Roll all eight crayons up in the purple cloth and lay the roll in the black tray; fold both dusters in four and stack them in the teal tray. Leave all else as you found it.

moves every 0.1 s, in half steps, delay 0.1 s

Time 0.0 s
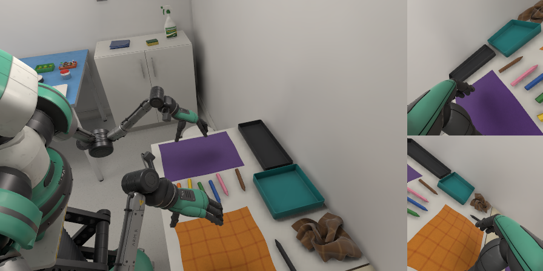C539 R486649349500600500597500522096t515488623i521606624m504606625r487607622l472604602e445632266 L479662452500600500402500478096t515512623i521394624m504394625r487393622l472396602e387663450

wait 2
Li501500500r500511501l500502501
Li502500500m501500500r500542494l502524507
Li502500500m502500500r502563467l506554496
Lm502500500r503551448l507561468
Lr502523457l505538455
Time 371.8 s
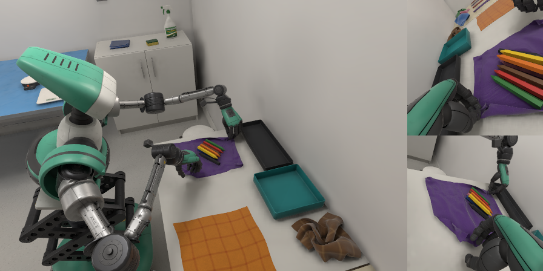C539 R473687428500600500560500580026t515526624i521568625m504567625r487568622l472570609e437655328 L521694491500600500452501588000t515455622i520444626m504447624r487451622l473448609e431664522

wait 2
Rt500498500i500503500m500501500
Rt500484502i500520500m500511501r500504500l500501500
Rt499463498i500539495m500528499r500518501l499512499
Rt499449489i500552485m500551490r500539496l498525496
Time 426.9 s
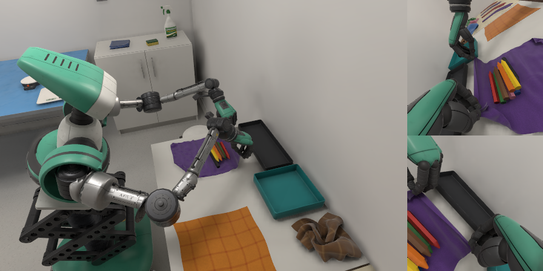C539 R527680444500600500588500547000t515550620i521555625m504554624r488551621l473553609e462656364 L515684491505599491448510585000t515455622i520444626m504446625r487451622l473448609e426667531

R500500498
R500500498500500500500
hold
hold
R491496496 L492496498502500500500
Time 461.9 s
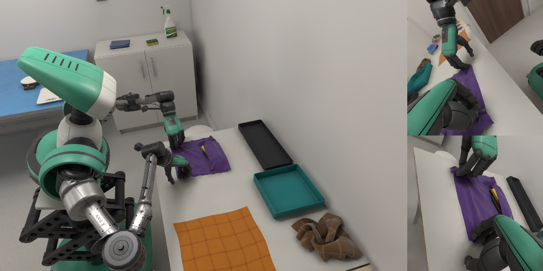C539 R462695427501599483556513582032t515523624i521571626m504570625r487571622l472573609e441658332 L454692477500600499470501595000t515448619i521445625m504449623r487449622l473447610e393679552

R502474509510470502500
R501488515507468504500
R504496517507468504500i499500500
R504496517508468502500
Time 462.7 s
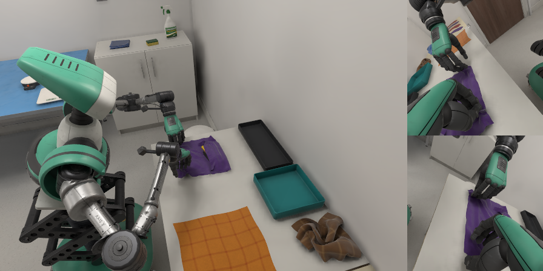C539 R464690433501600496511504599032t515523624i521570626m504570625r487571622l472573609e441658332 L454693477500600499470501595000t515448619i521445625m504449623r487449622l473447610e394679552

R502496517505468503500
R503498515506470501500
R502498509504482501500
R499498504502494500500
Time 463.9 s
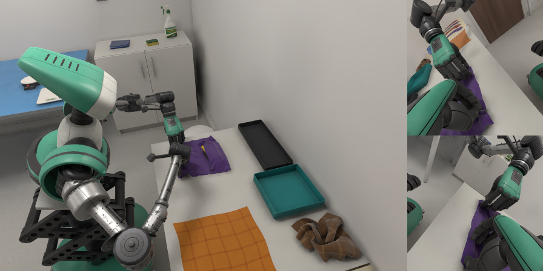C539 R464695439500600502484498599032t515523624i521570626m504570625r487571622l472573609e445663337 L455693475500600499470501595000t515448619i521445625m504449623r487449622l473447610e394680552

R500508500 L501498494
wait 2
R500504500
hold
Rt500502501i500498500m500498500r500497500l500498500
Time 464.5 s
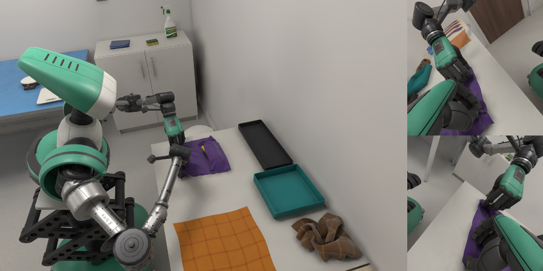C539 R464696439500600502484498599032t515523624i521570626m504570625r487571622l472573609e444663337 L455693475500600499470501595000t515448619i521445625m504449623r487449622l473447610e395680551

R500504502t501505499i500496499r500493500l500493500
Rt501515497i500491498m500496499r500493500l500493500
R500504502t503525492i500486496m500493497r500494500l500494500
R499502504t503524491i500487496m500492497
Rt502516493i500490497m500493498r500497500l500497500
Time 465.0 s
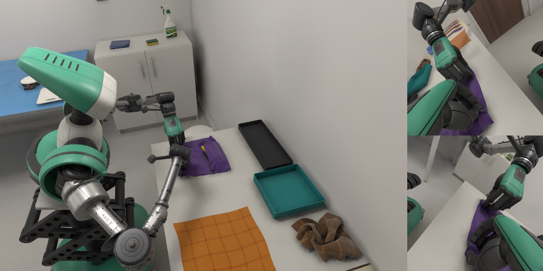C539 R464696439500600502484498599011t516537621i521561624m504565624r487564622l472566609e445663337 L455693475500600499470501595000t515448619i521445625m504449623r487449622l473447610e395680551

R500500502t501510497r500497500l500497500
R500500502t501509497i499492498m500497500r500497500l500497500
Rt501510496i499490497m500497500r500497500l500497500
R499500504t501511496i499489497m500496500r500497500l500496500
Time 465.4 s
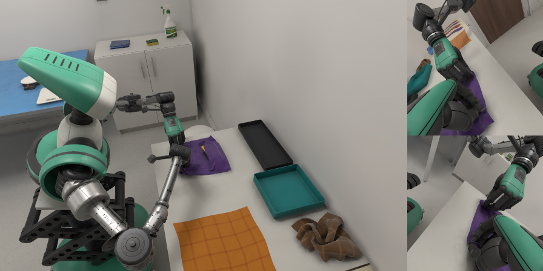C539 R464696440500600502484498599000t517546619i521559623m504559622r487560622l472562609e445664337 L455692475500600499470501595000t515448619i521445625m504449623r487449622l473447610e395680551

Ri500488496r500497500
Rt501512495i500487496m500496499r500497500l500497500
R500502502t501513494r500497500l500498500
Ri499486495m501496499l500498500
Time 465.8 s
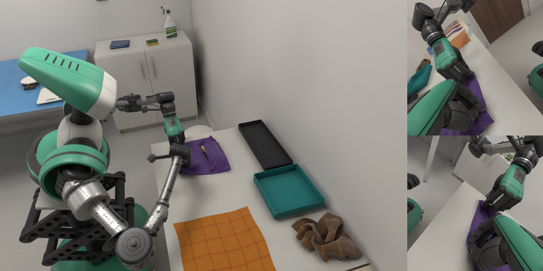C539 R464696440500600502484498599000t517546620i522558624m504556623r487556622l472558609e445664338 L455693475500600499470501595000t515448619i521445625m504449623r487449622l473447610e395680551

Rt501514494
Ri498486495r500499500l500498500
R498502500t502515493m500497499r500499500
Rm500496499r500498500
Ri499485495
Rt502516493l500499500
hold
Rt502517492i498485494m500496498r500499500l500498500
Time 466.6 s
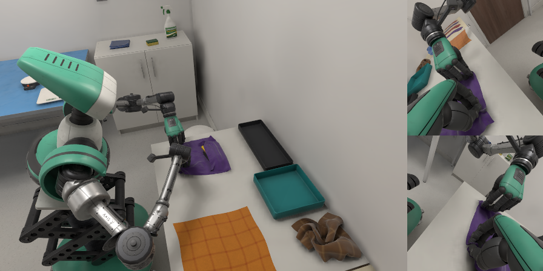C539 R464696440500600502484498599000t516545621i522557625m504554624r487552622l472554610e445664338 L455693475500600499470501595000t515448619i521445625m504449623r487449622l473447610e395680551

Rt502518492i498484494m500495498
R500500500r500499500 L500498500
R502490499r500499500 L503492503
R504478499t502519491i497483493m500495498r500498500l500499500 L505486503
R507472497i497483493 L507484504
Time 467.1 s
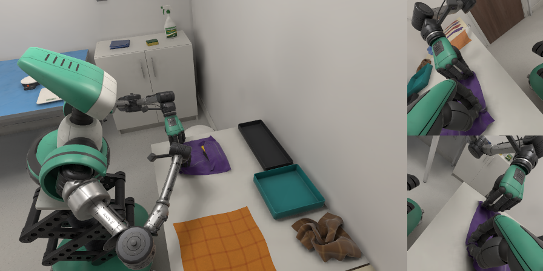C539 R464695440500600502484498599000t516546621i523557626m504553624r487551622l472553609e445663338 L455692475500600499470501595000t515448619i521445625m504449623r487449622l473447610e396680551

R507472497 L507484506
R505474497 L507486506
R505478497 L505488503
R502488499
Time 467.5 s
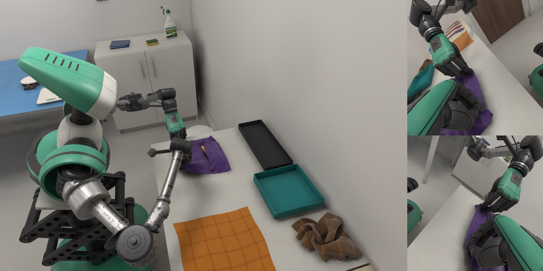C539 R465689440500600502484498599000t515546621i520557626m504553624r487550622l472552610e446662339 L457689476500600499470501595000t515448619i521445625m504449623r487449622l473447610e397679551

R500496500
hold
hold
R514480501498502500500 L512480503500498500500
R528460503498504500500e517482514 L526460504500496500500
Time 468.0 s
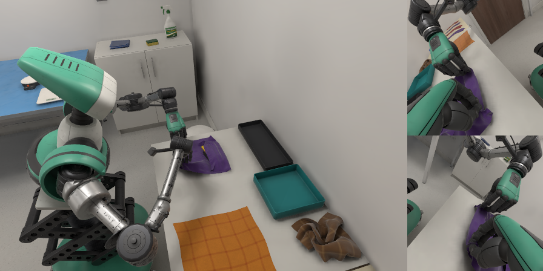C539 R466688440500600502484498599000t515546621i521557626m504553624r487550622l472552609e447661339 L457688476500600499470501595000t515448619i521445625m504449623r487449622l473447610e398678551

R534454502498504500500e519478517 L536454504502496500500
R538458503498504501500 L538458505502496500500
R544460506497504503500 L544460506499498504500
R550464508497502505500 L550464508498498508500
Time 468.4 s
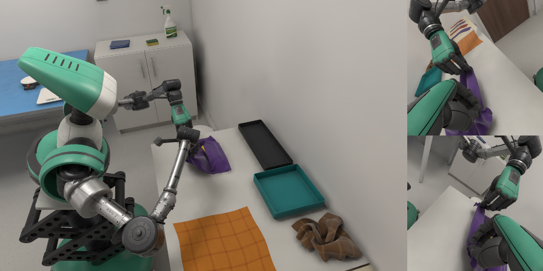C539 R474678440499600500487500599000t515546621i521557626m504553624r487550622l472552609e451658343 L465678477500600499467501594000t515448619i521445625m504449623r487449622l473447610e406675548

R555468509498500508500i499482493 L553468509498500508500
R557470509498500508500 L557472511498500508500
R559476512498500510500 L559478512498500510500
R561482512497500512500 L561482512497500512500
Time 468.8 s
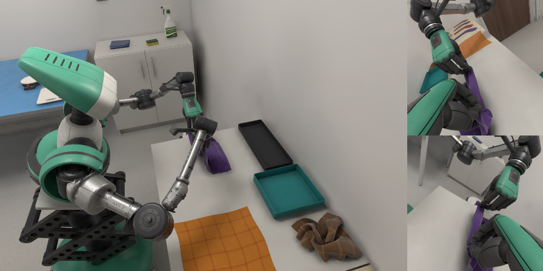C539 R486671442493600498487501599000t515546621i520557626m503553624r487550622l472552609e457656352 L477671479493600497467500594000t515448619i521445625m504449623r487449622l473447610e415670543

R563486513497500512500 L563488513497500512500
R559488512497500512500 L559490512497500512500
R537494507e513482534 L535494506
L512498503
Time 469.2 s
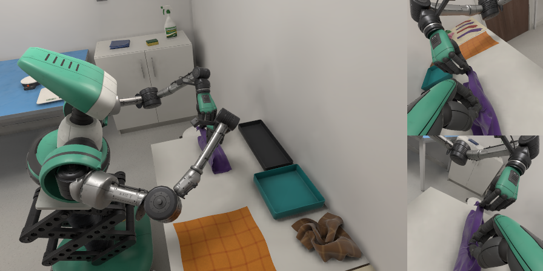C539 R498669444484599497487501599000t515546621i520557626m503553624r487550622l472552609e462653364 L489669482484599495467499594000t515448619i521445625m504449623r487449622l473447610e425664535

hold
hold
hold
hold
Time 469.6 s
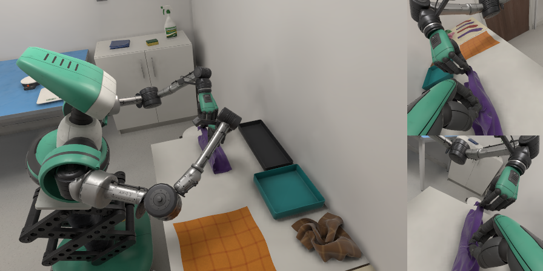C539 R499668445483599496487501599000t515546621i520557626m503553624r487550622l472552609e462651365 L490668482484599495467499594000t515448619i521445625m504449623r487449622l473447610e425663534

R498498500 L498498500
R494498501 L494498499 B502500500
R490498500 L490498500 B505499500
R485500501 L485500501 B507498500
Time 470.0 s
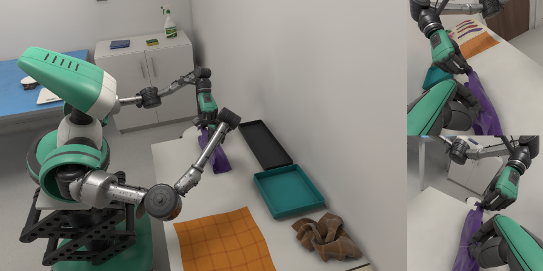C539 R499668445484599496487501599000t515546621i520557626m503553624r487550622l472552609e463652365 L490668482484599495467499594000t515448619i521445625m504449623r487449622l473447610e425663534

R482502500500500502500 L482500500 B509498500
R476500498 L476498498 B512497500
R473498500 L473498502 B513497500
R473500500 L471500499 B514497500
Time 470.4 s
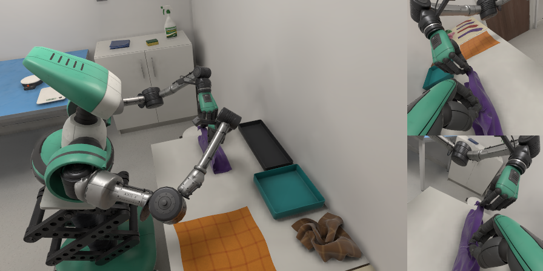C539 R499668445483599496487502599000t515546621i520557626m503553624r487550622l472552609e466652362 L490668482484599495467499594000t515448619i521445625m504449623r487449622l473447610e427664536

R469498499 L469500499 B514497500
R469498499 L471498499 B514496501
R471500499 L471500499e484502517 B513497500
R473500500 L473500500 B513497500
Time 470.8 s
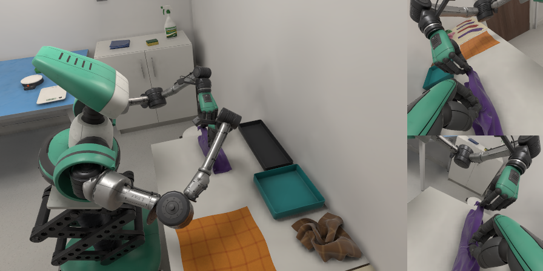C539 R499668445483599496487502599000t515546621i520557626m503553624r487550622l472552609e471654359 L490668482484599495467499594000t515448619i521445625m504449623r487449622l473447610e430667539

R477498501 L477498501 B511497500
R484498500 L484498500 B509498500
R486498497 L486498499 B506499500
R490498500 L491498502 B504499500
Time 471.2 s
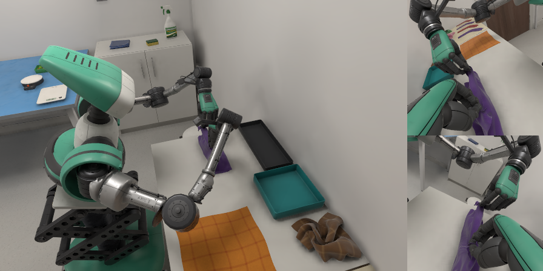C539 R499668445483598496487502599000t515546621i520557626m503553624r487550622l472552609e475654357 L490668482484599495467499594000t515448619i521445625m504449623r487449622l473447610e432667542

hold
hold
L498500500
hold
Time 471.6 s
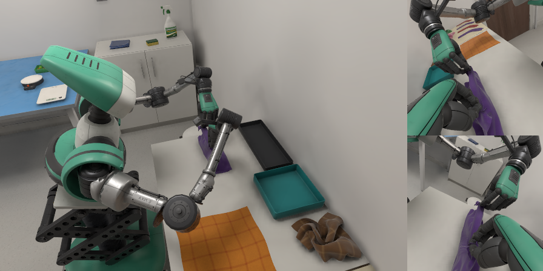C539 R499668445483598496487502599000t515546621i520557626m503553624r487550622l472552609e476654357 L490668482484599495467499594000t515448619i521445625m504449623r487449622l473447610e433667543

hold
R516504504499500506500 L516504504499500506500
R531508507497500512500 L531508507497500512500
R539510509497500514500 L539512509497500514500
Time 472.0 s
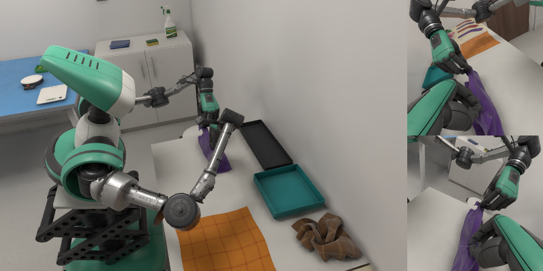C539 R501669445480598496487502599000t515546621i520557626m503553624r487550622l472552609e476654358 L492669483481598495467499594000t515448619i521445625m504449623r487449622l473447610e434667542

R537510509497500512500 L537512507497500512500
R535510508497500512500 L534510506497500512500
R533512508497500512500 L533512508497500512500
R531516507497500512500 L531516507497500512500
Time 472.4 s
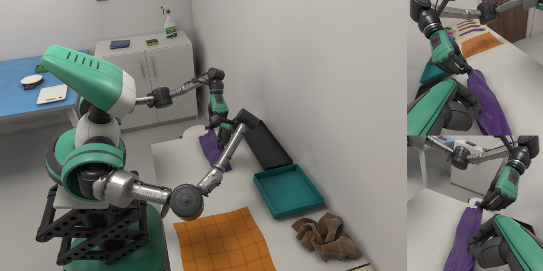C539 R509671447470595494487503599000t515546621i520557626m503553624r487550622l472552609e479654366 L500671484471595492467498594000t515448619i521445625m504449623r487449622l473447610e439665537

R529518507496500509500 L529520507497500512500
R527520506496500509500 L525520506500500510500
R525522506498500510500 L523522506500500510500
R523522506498500510500l501499500 L523522506498500510500
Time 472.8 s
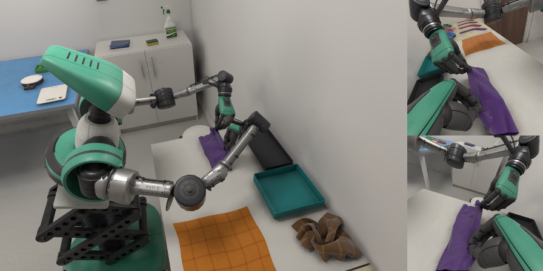C539 R515676448462592491487504599000t515546621i520557626m503553624r487550622l472552609e481654374 L506676486462592490467496594000t515448619i521445625m504449623r487449622l473447610e443663531

R521522505498500510500 L521522505497500512500
R519522505498500510500 L518524504498500510500
R518524504498500508500 L516526502498500508500
R514524503496500507500 L516526502498500508500
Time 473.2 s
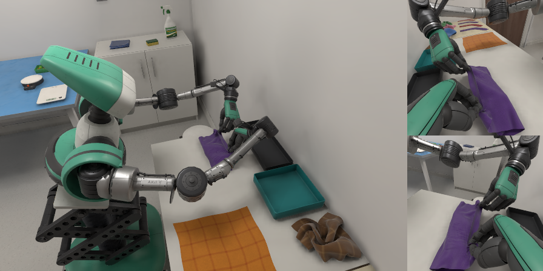C539 R519681450454588490486504599000t515546621i520557626m503553624r487550622l473551610e482654382 L510681487455589488467496594000t515448619i521445625m504449623r487449622l473447610e447661526

R514526503496500507500 L514526503498500508500
R514526503499500506500m501494498 L512526503499500506500
R512524503499500506500 L512522503499500506500
R508514502t503519491 L508514502
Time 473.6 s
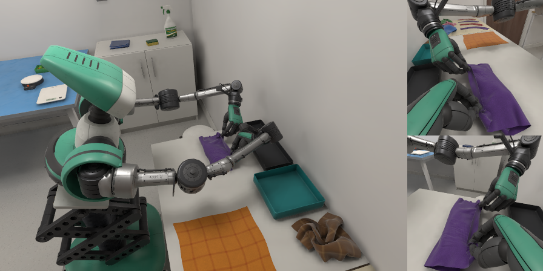C539 R522687450449586488486505599000t515546621i520557626m504553624r487550622l473551609e482653390 L513687488450586487468496594000t515448619i521445625m504449623r487449622l473447610e450659520

hold
Rr500499500
Ri500481493
hold
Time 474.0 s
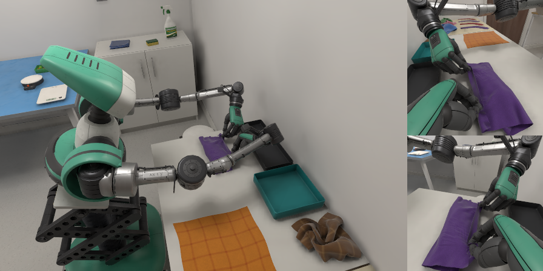C539 R523688450449585488486505599000t515546622i520557626m504553625r487549622l473551609e481653394 L514688488449585487468496595000t515448619i521445625m504449623r487449622l473447610e451658518

Rt503520490
Ri499481492m501494497l500499500
hold
hold
hold
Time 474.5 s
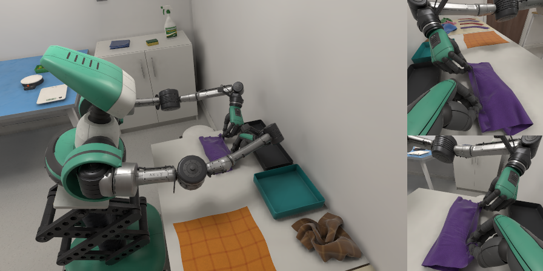C539 R523688450449585488486505599000t516546622i524556626m504553625r487549622l473550610e481653394 L514688488449585487468495594000t515448619i521445625m504449623r487449622l473447610e451658518

R500498500500500502500t502520491 Lt503487494
Rt501512495i496488495m500497498r500504500l499504500 Lt502495498i499509496m500499500r500497500l499497500
Rt499496501i497499498m499505500r500511500l498511501 L500498502t501510503i500499499m500492501r500491500l499492500
R499500498t499485502i498507499m499510500r500517501l499513500 Lt500521505i500492500m500488502r501492499l500488500
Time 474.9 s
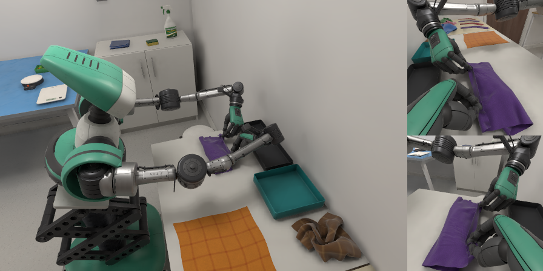C539 R523688450448585488486505599000t516546622i524557626m504554625r487551622l472552609e481652395 L514688488449585487468495594000t515448619i521444625m504448623r487448622l472446609e451658518

Rt499482503i498508499m500510500r500511500l500512500 Lt500522505i500493500m500489502r500491500l500492500
Rt500485502r500506500l501506499 Lm500494501r500493500l500493500
R500498500t500494501i499503500l501504499
Rt500499500
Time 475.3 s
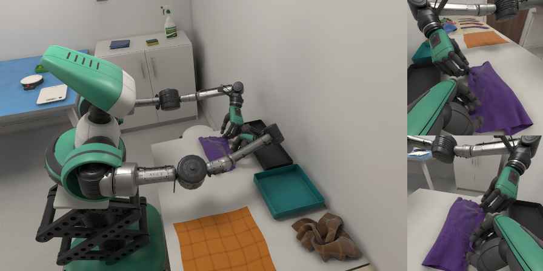C539 R523688450448585488486506599021t515529624i521565625m504564625r487564622l472565609e481653394 L514688488449585487468495594018t515470624i521436625m504436625r487437621l472434610e451658518

Rl500501500
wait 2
R500498498 L500500502
hold
R500500498 L500498502
R500498498500500498500t500497500i500503500m500503500r500504500l500504500 L499496504t500502500i500498500m500498500r500498500l501498500
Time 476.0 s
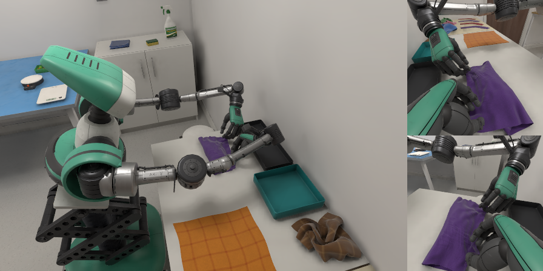C539 R523688450448585488486506599021t515529624i521565625m504565625r487565622l472567609e481652394 L514688488449585487468495594020t515471624i521436625m504436625r487435621l472433610e451658518

R499488496501500494500t500491500i500509500m500509500r500509500l500509500 L496486507501500494500
R500476492503500488500t500491500i500509500m500509500r500509500l500509500 L496476509503500488500i500498500
R498470491503500486500l500506500 L495470511503500486500
R497470493503502486500t500499500i500501500m500501500r500501500l500501500e502494457 L493470513505500487500
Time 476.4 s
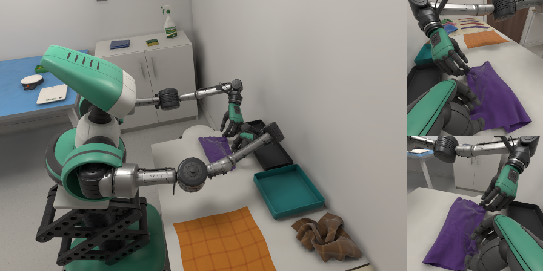C539 R524685449452587489486505599035t515522624i521572625m504572625r487572622l472574609e482653390 L514685490453587488467496594023t515472624i521434625m504434625r487434621l473431610e450659521

R491474496501510486500t500495500i500505500m500505500r500505500l500505500 L485470519506494485500
R482474496497520485500t500489500i500510500m500510500r500510500l500509500 L476470525508488483500
R476476498496526483500t500484500i500515500m500515500r500515500l501512500 L471468528508484481500e454514565
R476474498496526483500t500483500i500516500m500516500r500516499l501512498 L471468526508484481500
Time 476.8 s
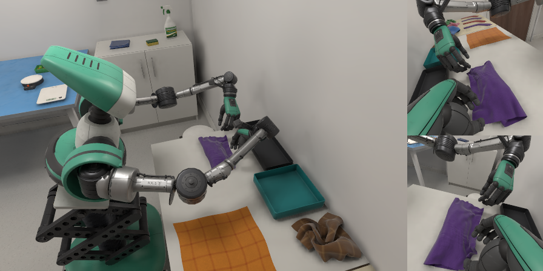C539 R522680448462592492494507600048t515516624i521578625m504579625r487579622l472581609e482653378 L511679494464593491463495593024t515472624i521434625m504434625r487433621l473431610e444662531

R476476498498526483500t500489500 L471470526508484481500
R478478499498526483500l499506498 L471470526508484481500
R476476498498524483500r500502500 L471470526508484481500
R475474500498524483500l499505498 L472472522508486483500
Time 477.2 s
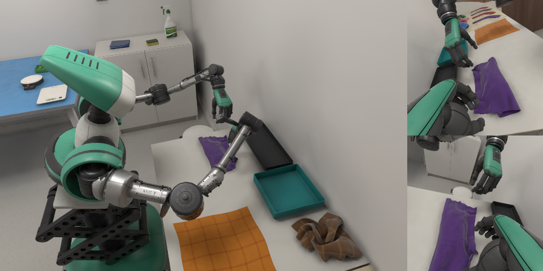C539 R518675448473596496515509598079t515500624i521594625m504594625r487594621l474591609e479653365 L505673500479598494451495587024t515472624i521434625m504434625r487433621l473431610e434663543

R475476500498526483500 L482482514504492491500
R480478499497524485500
R488486499498514491500
hold
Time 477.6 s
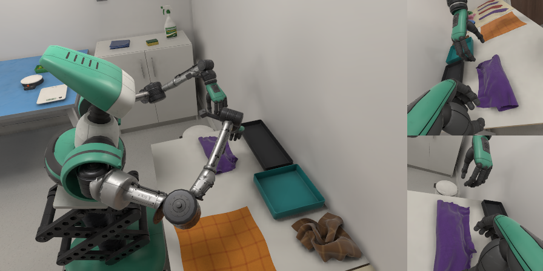C539 R513670448484599498533507594080t515499624i521594625m504594625r487595621l473594608e476650357 L502669503487599496445496583024t515472624i521434625m504434625r487433621l473431610e429663548

hold
hold
R491506510499514498500t500497500i500503500m500503500r500503500l499505498
R485512519497528493500t500494500i500506500m500506500r500506500l499507497e497492493
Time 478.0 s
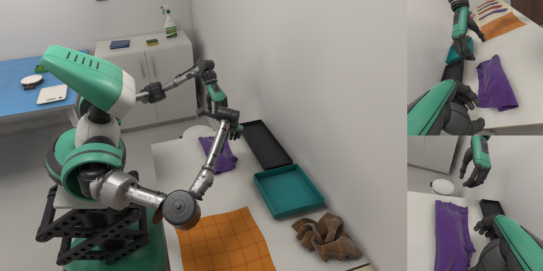C539 R513669448486599498536507593080t515499624i521594625m504594625r487595621l473593608e476650357 L502669503487599496445496584024t515472624i521434625m504434625r487433621l473431610e429663548

R480512522500534492500
R480512524500534492500
R480512524500534492500
R480512524500534492500
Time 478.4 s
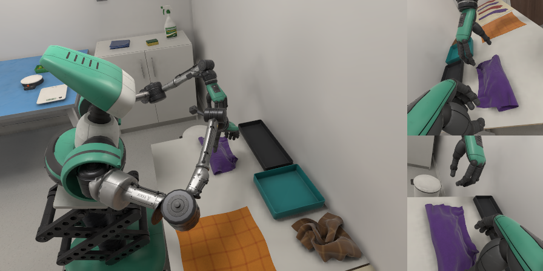C539 R509672453491600499558506582092t515493624i521600625m504600625r487601621l472600605e476649356 L502669503487599496445496584024t515472624i521434625m504434625r487433621l473431610e429663548

R480512522500534492500
R480514522500534492500
R482514523500534490500
R483516521500532492500
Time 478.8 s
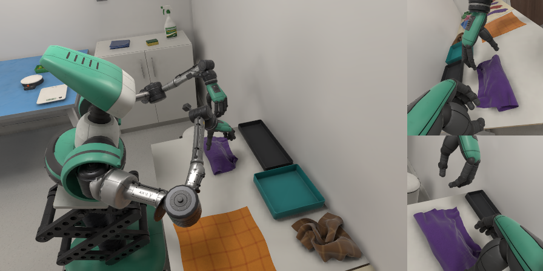C539 R505675458497600501577501564092t515493624i521600625m504600625r487601621l472600605e477648360 L502669503487599496445496584024t515472624i521434625m504434625r487433621l473431610e429663548

R486520517499528496500e510496527
R489522514500522498500
R492524508500520498500
R495528505500518500500
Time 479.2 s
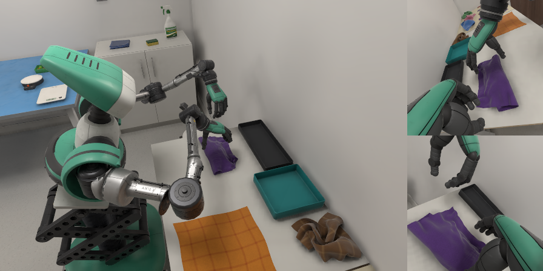C539 R502679462502600501589498546092t515493624i521600625m504600625r487601621l472600605e479648365 L502669503487599496445496584024t515472624i521434625m504434625r487433621l473431610e429664548

R495528505500512500500
R497526503
R498526501
R498524500
